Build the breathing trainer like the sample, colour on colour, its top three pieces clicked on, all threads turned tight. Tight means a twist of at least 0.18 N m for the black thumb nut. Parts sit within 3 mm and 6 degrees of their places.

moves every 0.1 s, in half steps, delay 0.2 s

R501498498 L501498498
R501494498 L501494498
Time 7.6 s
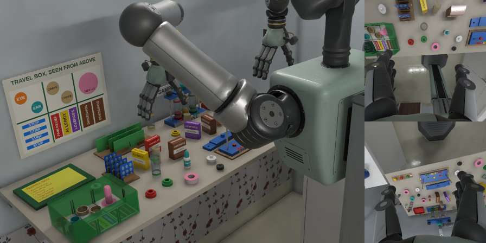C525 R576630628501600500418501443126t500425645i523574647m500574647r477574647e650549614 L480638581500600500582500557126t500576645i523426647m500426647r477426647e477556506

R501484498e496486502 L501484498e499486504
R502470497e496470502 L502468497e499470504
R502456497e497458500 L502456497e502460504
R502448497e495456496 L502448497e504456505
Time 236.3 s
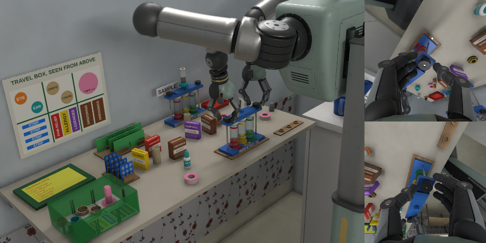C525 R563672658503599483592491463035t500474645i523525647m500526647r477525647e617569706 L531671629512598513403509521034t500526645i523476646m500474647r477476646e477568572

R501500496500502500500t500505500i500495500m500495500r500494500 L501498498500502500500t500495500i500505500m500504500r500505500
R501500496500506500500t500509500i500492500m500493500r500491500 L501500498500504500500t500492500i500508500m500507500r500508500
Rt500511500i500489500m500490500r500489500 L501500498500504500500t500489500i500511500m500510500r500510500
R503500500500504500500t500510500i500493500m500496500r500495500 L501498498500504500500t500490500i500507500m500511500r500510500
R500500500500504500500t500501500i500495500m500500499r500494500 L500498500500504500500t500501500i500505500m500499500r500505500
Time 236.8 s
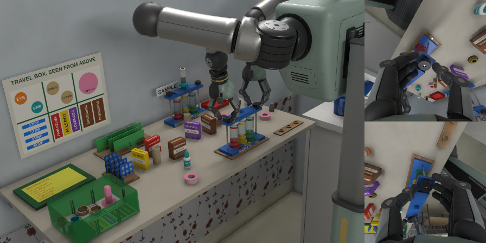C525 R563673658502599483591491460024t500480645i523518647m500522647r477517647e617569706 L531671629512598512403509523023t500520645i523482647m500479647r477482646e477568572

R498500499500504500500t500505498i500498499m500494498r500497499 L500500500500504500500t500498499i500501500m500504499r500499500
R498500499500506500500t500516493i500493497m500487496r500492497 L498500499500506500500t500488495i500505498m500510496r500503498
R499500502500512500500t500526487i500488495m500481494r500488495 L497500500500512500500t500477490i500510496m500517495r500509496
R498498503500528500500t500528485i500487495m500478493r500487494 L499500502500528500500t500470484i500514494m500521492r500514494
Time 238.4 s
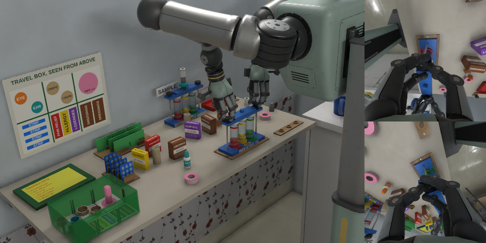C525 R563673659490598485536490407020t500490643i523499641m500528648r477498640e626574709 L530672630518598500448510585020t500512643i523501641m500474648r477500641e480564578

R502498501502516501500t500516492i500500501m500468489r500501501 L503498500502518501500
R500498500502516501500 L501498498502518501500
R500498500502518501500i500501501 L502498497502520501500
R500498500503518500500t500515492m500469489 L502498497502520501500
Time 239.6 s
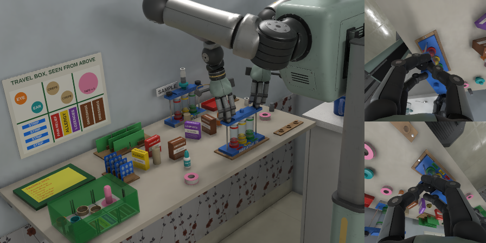C525 R564673659485598491497490401020t500489644i523502642m500527648r477501642e627575709 L531671631517598493485510598020t500512643i523502641m500474648r477501641e484561584

R503498500501518498500t500514493m500471490r500499500 L501498496502520501500
R503500500501518498500t500515493i500499500 L501500496500518500500
R503500500502518501500 L498500496500518500500t500479490i500501500m500532487
R503498500502518501500 L498500496500518500500
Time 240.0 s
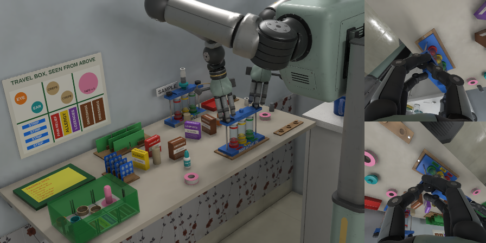C525 R564673659484598492485490402020t500489644i523502643m500527648r477501642e627576709 L532671631515598491498509600019t500512643i523502641m500475648r477501641e485560585

R503498500501516498500t500514494 L500500497500516503500t500480491
R503498500501510498500t500513494m500473491r500501500 L498500496500510503500
Rm500474492 Lt500482492i500499500m500527491r500499501
R500500497500498500500 L500500497500498500500t500483492
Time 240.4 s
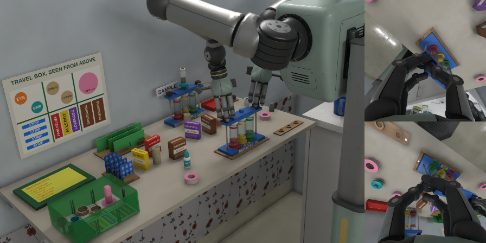C525 R564673659483598494474490404020t500488644i523502642m500527648r477500642e627576709 L532671631514598489509510599018t500511643i523502641m500475648r477501641e486559587

Rt500512494i500501500m500472490 Lm500529489
Lm500532487
hold
R500498500
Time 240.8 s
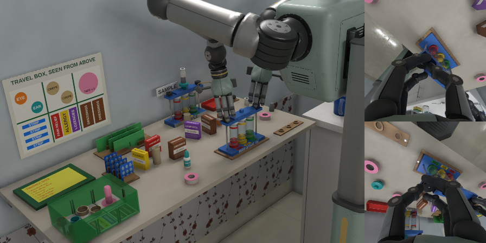C525 R564673659483598494475490404020t500488644i523502642m500526648r477501642e627576709 L532671631514598489508510599018t500511643i523502640m500475648r477500641e486559587

Rt500507497m500484496 L500498497t500491496m500519494
Rt500501500m500498500 Lt500499500i500499500m500502500
R500494500t500499500m500501500 L500496497t500501500m500499500
R501490498i500501500r500501500 L500494497r500499500
R500488497500482500500t500499499i500502500m500500499r500502500 L499490494500484500500t500501499i500499500m500500499r500498500
R498488493501444498500m500500499r500503500 L497488488500446500500i500498500m500500499r500497500
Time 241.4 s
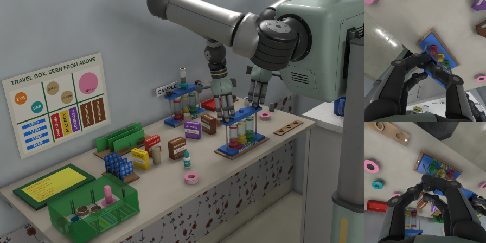C525 R564672659483598494474490404025t500486645i523503642m500529648r477501642e627575709 L532671631514598489508510599023t500513644i523501640m500472649r477500641e486559587

R496490492503416500500t500496500i500505501m500504500r500505501 L495492484500416500500t500504500i500495501m500497500r500495501
R495494494502406501500t500490501i500514503m500506500r500515503e491486496 L495496486500404500500t500510500i500483504m500495499r500485503e471520452
R495498496500406500500t500488500i500518503m500506499r500518503e482484494 L496500492500406500500t500515501i500479505m500494499r500481504e479518460
R498500499501406498500t500490500i500515503m500503499r500516503 L501500496500406500500t500515501i500481505m500498499r500482504e482520467
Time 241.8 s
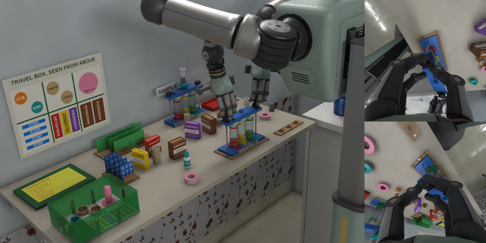C525 R563670658490598486536491407033t500481645i523511644m500532648r477511644e626573709 L531669629517598500448509585031t500519644i523492643m500470648r477491643e480562577

R498502499500404500500t500494500i500510502m500500499r500510502 L502500497500404500500t500507501i500488503m500501499
R498502499500406500500m500498499r500506501 L502502497500406500500t500502500i500493501m500503499r500494501
R501506498502424501500m500497500 L504506495500424500500t500499500m500503499
R500508497502462501500m500497500 L502508497500462500500i500498500m500503500r500498500
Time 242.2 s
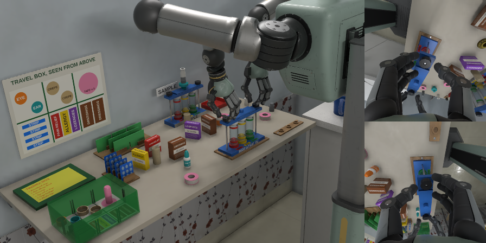C525 R563671658502599483588490453041t500474645i523524646m500533646r477524646e620570707 L531670629513598511405509531041t500528645i523476646m500470647r477477646e477567571

R502508497i500501500m500496500 L504508498500490500500m500503500
Lt500499500m500504500e500498503
R503500500m500497500
R501498498500500500500m500497500
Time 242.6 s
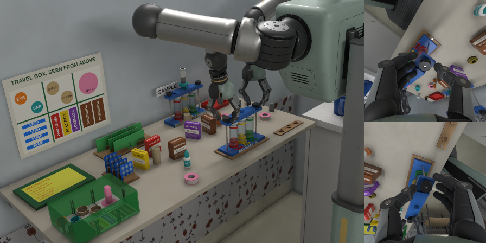C525 R563672658503599483592491462037t500474645i523525646m500529647r477525646e617570706 L531671629512598513403509521036t500527645i523475646m500473647r477475646e477568571

Rm500497500
Rt500503500i500497500r500497500 Lt500498500i500502500m500503500r500502500
R500500497500504500500t500506500i500494500m500495500r500494500 L500500500500504500500t500494500i500506500m500506500r500506500
R502500497500506500500t500509500i500491500m500492500r500491500 L500500503500506500500t500491500i500509500m500509500r500509500
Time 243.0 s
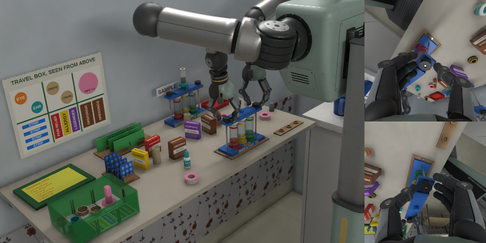C525 R563672658503599483592490462034t500474645i523524646m500526646r477524646e617570706 L531671628512598513403509521034t500527645i523476646m500475647r477475646e477568571

Rt500511500i500489500m500490500r500489500 Lt500489500i500511500m500511500r500511500
R501498498500504500500t500505500i500501500m500499500r500497500 L501498498500504500500t500496500i500501500m500501500r500501500
R498500499500504500500t500507497i500499499m500496498r500499499 L500500500500504500500t500496498i500499499m500502498r500499499
R497500500500506500500t500516492i500495497m500490496r500496497 L497500500500504500500t500495498i500501499m500506498r500500499
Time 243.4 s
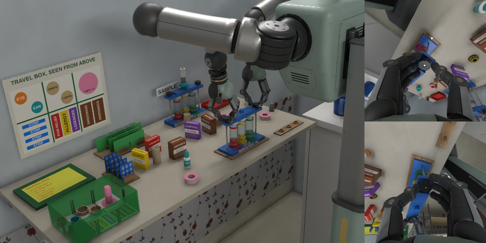C525 R563672658503599483591490459024t500481646i523515647m500522648r477515646e617571706 L531671629513598512404509525023t500520645i523485646m500480648r477485646e477568571

R499500502500508500500t500523487i500489495m500484494r500491495 L497500500500508500500t500493498i500504499m500510498r500504499
R499498502502516501500i500490496m500483494r500491496 L497500500500516500500t500493498i500505499
R500498500500534503500t500521489i500491497m500479493r500492497e515502506 L496498502500534500500t500493498m500511497r500504499
R502498501499548502500t500516493i500497500m500477493r500496500 L496500505502548501500t500493498i500503500m500513497r500503500
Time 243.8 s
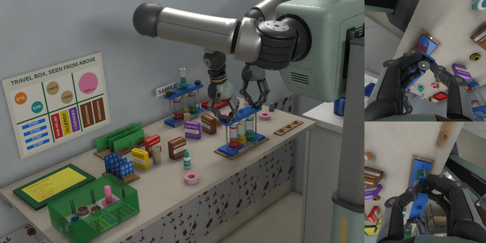C525 R562673658502599483587490452021t500487642i523508642m500525647r477508642e618571706 L530672629514598511406510532021t500517644i523486645m500478648r477486645e477568572

R503498502500550500500t500517492i500497500m500475492r500497500 L499500504502552501500i500502500m500514496
R504498501500552500500t500518491m500474491r500498499 L500500503500552500500t500493498i500502500r500502500
R504498501502552501500t500519491i500496499m500472491r500497499 L499500502500552500500t500492497i500503499m500516495e512488521
R503500500502546501500r500497499 L497500500502546501500t500491497i500505498m500516495r500502499
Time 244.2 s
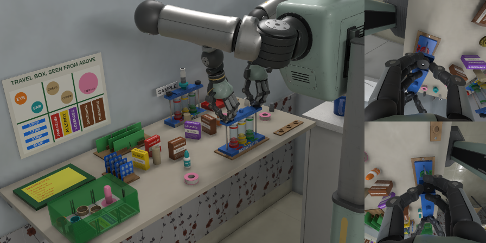C525 R562673659495599484564490424019t500489642i523504642m500526647r477504642e623573708 L530671630517598505424510564020t500516644i523488646m500478648r477489645e478566574

R501500498500532500500m500471490 L496500499500532503500i500507498m500516495r500502499
R500498497500500500500m500470490 L500500497500500500500t500491496i500508497m500516495r500503499
Lt500490496i500509497
Lt500489496m500516495
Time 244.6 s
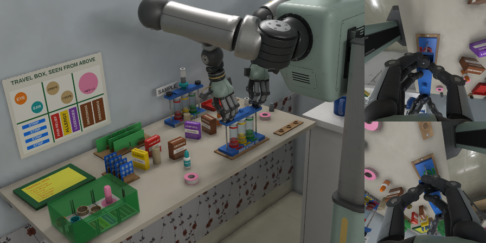C525 R563672660491599485548491413019t500490642i523501641m500527648r477501641e625574709 L531671631518598502437510577018t500515644i523487646m500479648r477491644e479565577

Rt500517492i500499500m500469489r500499500 Lt500488495i500509496m500517494r500502499
Lt500487494i500510496r500502499
hold
L496500495502512501500t500485494i500510496m500518494r500502500
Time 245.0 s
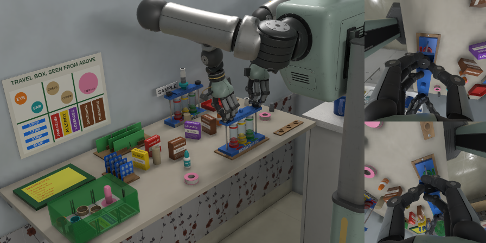C525 R563672660492599485550491414019t500490642i523500641m500527648r477501641e625574709 L531671631518598502436510576017t500515644i523488645m500480648r477493643e479565576

Rt500518491i500499500m500468488r500499500 L496500492502530501500
L496500492502540501500t500484493i500511495m500519493r500502499
L496500492500542503500
R500500497 L500500497500492500500t500482492i500513495r500502499
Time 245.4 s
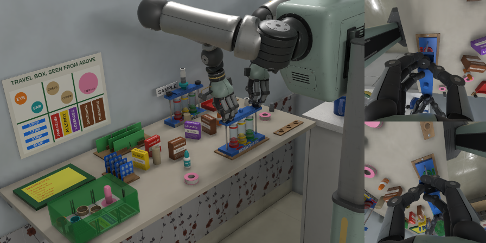C525 R563672660492599485550491414019t500490642i523500641m500527648r477500641e625574709 L531671630518598500450509586018t500515644i523487646m500480648r477495643e480564577

hold
Lt500481491i500514494m500520492
hold
Rt500517492m500467488r500499500 Lt500480490i500514494m500521492r500502499
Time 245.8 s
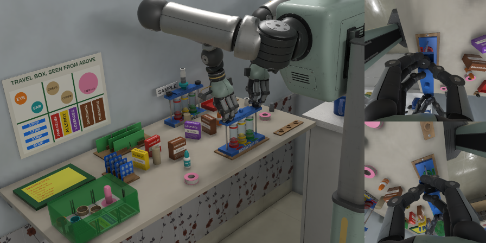C525 R563672660492599485550491414019t500491642i523499641m500527648r477500641e625574709 L531671630518598501446509584017t500515644i523488645m500480648r477496642e479565577

L498498496t500485494i500510496m500515495r500501500
R498498496 Lt500496498i500503499m500505499
Ri500499500m500466487 L498496496t500501500i500499500m500499500r500499500
L498492496r500498500
L499490494500490500500t500501500i500499500m500499500
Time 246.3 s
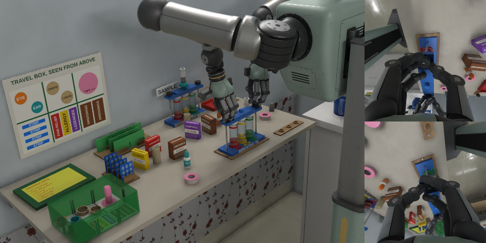C525 R563672660492599485550491414019t500490643i523499641m500527648r477499641e625574709 L531671630518598501446509584019t500516644i523487646m500479648r477497642e479565577

Rt500516492 L499488492500452500500r500497501e493502480
L498490486499416502500t500503500i500497500m500498500r500496501e486504468
Rt500515494i500501501m500467488r500501501 L501498486497400500500t500508500i500492500m500495499r500487502e489514477
Rt500514494m500468488 L501504491498406499500t500511500i500491501r500484503e492518487
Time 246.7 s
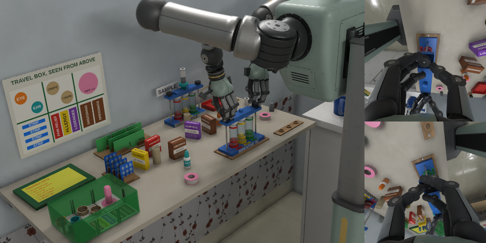C525 R563672660492599485550491414019t500490643i523498641m500526648r477499641e625574709 L530669629516598506421509561023t500518644i523485646m500477648r477494643e478565573

L502508497500444500500t500511500i500492501m500498499r500485503
Rt500514494i500501500m500472490r500501501 L501510498t500506500m500501499r500490502
Rt500512495i500502501m500474491r500502501 L501506498t500501500
Rt500510496i500503501r500503501 L501502498r500497501
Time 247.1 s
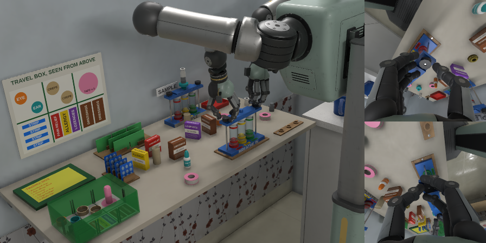C525 R563672660492599486550491414019t500489644i523499642m500526648r477500641e625574709 L531671629512598512403509521036t500528644i523477646m500473647r477479646e477568571

Rm500473490
Rt500509497i500502501m500472490
Li500502500m500502500r500502500
Rt500510496 L498498499500502500500t500496500i500506500m500505500r500506500
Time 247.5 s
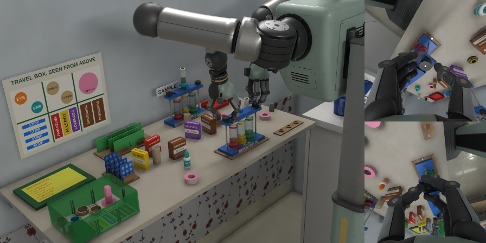C525 R563672660492599486550491414019t500488644i523502643m500525648r477502642e625574709 L531671629512599512403509521035t500528644i523476647m500475647r477475647e477568571

R498500496 L498498499500504500500t500492500i500509500m500509500r500509500
Rt500510496i500501500m500476491r500501501 L498500499500504500500t500489500i500511500m500511500r500511500
L500500497500504500500t500489500i500505500m500510500r500505500
Rt500509496m500475491 L500500497500504500500t500501501i500505500m500499500r500505500
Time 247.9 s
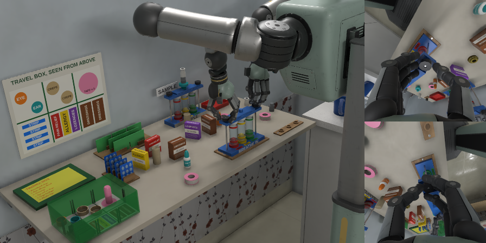C525 R563672660492599486550492414019t500487645i523503643m500525648r477502642e625574709 L530671629512599512403509523024t500522645i523483647m500481647r477483647e477568571

Rr500501501 L500500497500506500500t500494498i500503499m500506498r500503499
L500500497500508500500t500481491i500509496m500514494r500509496
Rt500510496m500474490r500500499 L498500499500512500500t500470484i500514493m500520492r500514493
Rt500511496m500473490 L500500500501528498500t500470484i500513494m500521492r500513494
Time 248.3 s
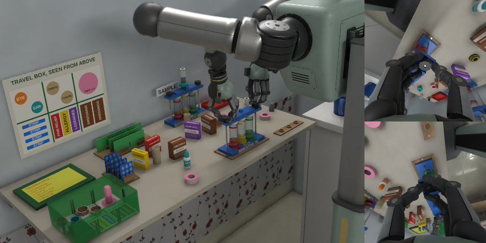C525 R563672660492599485550491414020t500487644i523503643m500525648r477503643e625574709 L530671629513599511404509527022t500520645i523489646m500480647r477489646e477568571

L503498500501544498500i500510496m500525490r500509496
Rt500512495i500499499m500473489 L504498498502552501500t500475487i500505499m500528490
Rt500513495m500472489r500499500 L504498501502554501500m500530489e509486519
L504496501500554500500m500531488
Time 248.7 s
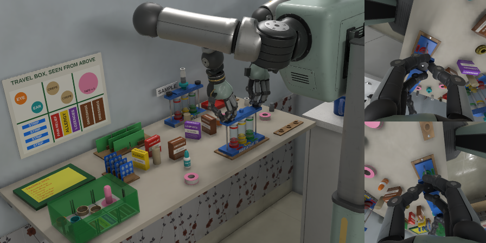C525 R563672659492599485550491414020t500488644i523503643m500525648r477503642e625574709 L530672629516598508416510553019t500513642i523502640m500477648r477501640e477568572

Ri500499500m500471488 L506498499500550500500m500532487r500501500
R501498498500500500500 L500498497500492500500
hold
L501498496t500478489i500501500m500534486r500502500
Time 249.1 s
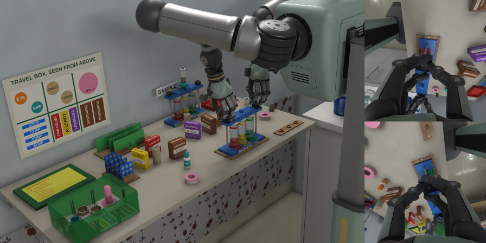C525 R563672660492599485550491414019t500488644i523502642m500525648r477502642e625574709 L530672630517598505425510565019t500512642i523503640m500475649r477503640e478566574

hold
hold
R500502497500514500500 L503498500502514501500
R501502496497528500500t500511496m500472489 L502498501502528501500t500480490r500500501
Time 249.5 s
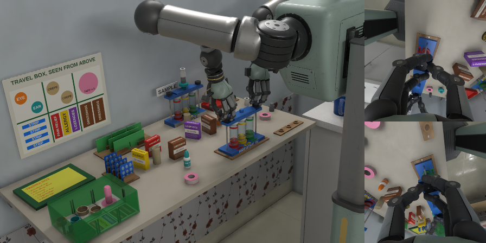C525 R563672659492599485550491414019t500488644i523502642m500525648r477502642e625574709 L530672630517598505425510565019t500512643i523504640m500475649r477504640e478567574

R501502496497530500500i500501500m500476491 L502498501502530501500t500481491r500499501
R500502497500526500500 L503498502502528501500i500499501m500533487e510488517
R498500499500516500500t500511496i500501501r500501501 L503498500502518501500t500482492m500530489r500498501
Rt500510496m500477492 Lt500483492i500498501m500528490
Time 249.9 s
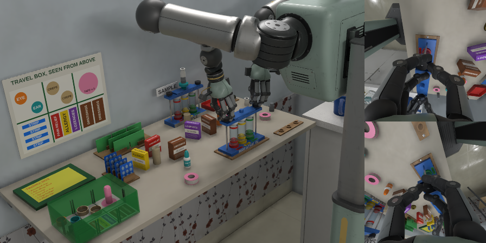C525 R564672659489599487532491406018t500488645i523502642m500524648r477502642e627575709 L530671630517598502439509578020t500513643i523504640m500475649r477504640e479565576

L501500498500504500500t500484493r500498501
Rt500509496m500478492 L501500498i500498501m500529489
Ri500501500m500478493r500502501 Lt500485494m500531488r500498501
R497502498m500479493
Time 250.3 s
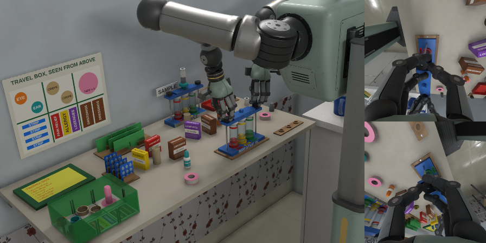C525 R564672659489598487531491405018t500488645i523503643m500524648r477502642e627575709 L530671630518598502441509580020t500513643i523502641m500475649r477502641e479564576

Rt500506497m500484495 Lt500486494
R497500498t500502499m500495499r500501501 Li500499500
R497498498t500499500m500501500r500501500 Lt500486494m500529488
R497496498 Lr500499500
R498492496500494500500t500499500i500501500r500501500
R494490491500454500500t500499500m500500499r500502500
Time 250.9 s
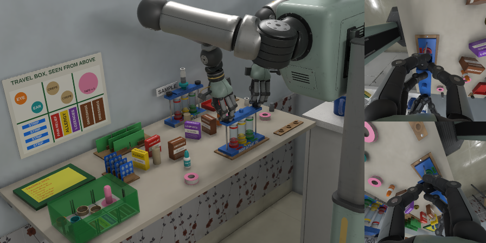C525 R564672659489598487530491405022t500487645i523504643m500527648r477502642e627575709 L530671630517598501441509580020t500514644i523501641m500476649r477500642e479564577

R492490487500410500500t500497500i500504500m500502499r500504500e465480490 Lm500531487
R493496490500390500500t500492500i500511501m500505499r500511502e453476483
R495504494500394500500t500488500i500516503m500507500r500517504e450480481 Lt500485494i500501500m500532487r500501500
R498508496500432500500i500516503m500505500r500517504
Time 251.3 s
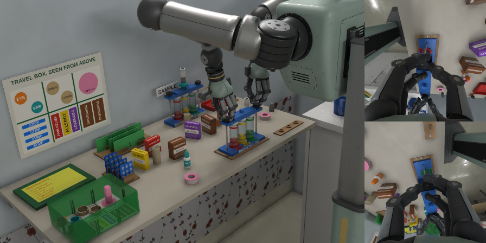C525 R562671658500598482583490444029t500482645i523510644m500529647r477509643e621572707 L530671630518598501441509580020t500514644i523501642m500476649r477500642e479565577

R501510498i500511502m500502500
Ri500507501m500499499r500507501 Lt500486494i500499500m500528489
R503500500500500500500m500498499 Lm500526490r500499500
Rm500497499 Lt500487495i500498501
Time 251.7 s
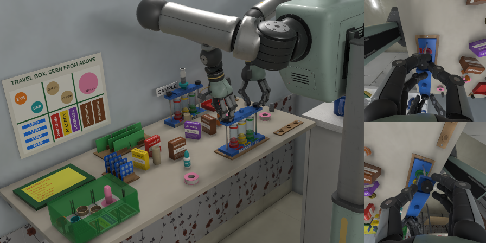C525 R563673658503598482592490461040t500474645i523524646m500531647r477523646e617571706 L530671630518598502441509580020t500514644i523501642m500476649r477501642e479565576

Rm500497500 Lt500488495m500529488
Rm500497500 Lm500530487
Rm500497500 Lt500487495
R501500496t500503500i500496500r500497500 Li500501499m500531487
R502498494500504500500t500507500i500493500m500495500r500494500
